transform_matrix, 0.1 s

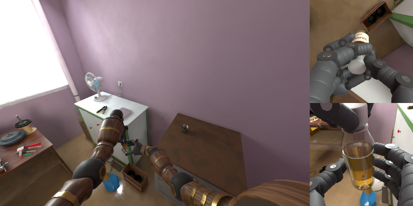R 708 63 49, 53 83 -17, 84 -54 0, 35, tips 0 -28 145, 23 23 146, 0 25 146, -23 25 146. L 711 73 127, 0 0 -100, 100 0 0, 17, tips 0 12 143, 23 5 141, 0 -23 146, -23 -17 146. Head -15 32. Camera 139 -23 777, 82 -22 -52, -26 -97 0
right matrix: 0.091 0.842 0.532 0.708 0.143 -0.540 0.829 0.063 0.985 0.001 -0.170 0.049; gripper: 0.035; thumb: 0.000 -0.028 0.145; index: 0.023 0.023 0.146; middle: 0.000 0.025 0.146; ring: -0.023 0.025 0.146
left matrix: -0.003 1.000 0.003 0.711 1.000 0.003 0.002 0.073 0.002 0.003 -1.000 0.127; gripper: 0.017; thumb: 0.000 0.012 0.143; index: 0.023 0.005 0.141; middle: 0.000 -0.023 0.146; ring: -0.023 -0.017 0.146
head: -0.258 0.551

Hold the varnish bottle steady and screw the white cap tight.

right matrix: 0.087 0.859 0.504 0.706 0.146 -0.512 0.847 0.062 0.985 0.000 -0.170 0.054; gripper: 0.020; thumb: 0.000 0.000 0.134; index: 0.023 0.008 0.142; middle: 0.000 0.009 0.142; ring: -0.023 0.011 0.142
left matrix: 0.010 1.000 0.002 0.709 1.000 -0.010 0.001 0.071 0.001 0.002 -1.000 0.132; gripper: 0.001; thumb: 0.000 -0.006 0.135; index: 0.023 0.006 0.140; middle: 0.000 -0.004 0.140; ring: -0.023 -0.002 0.140
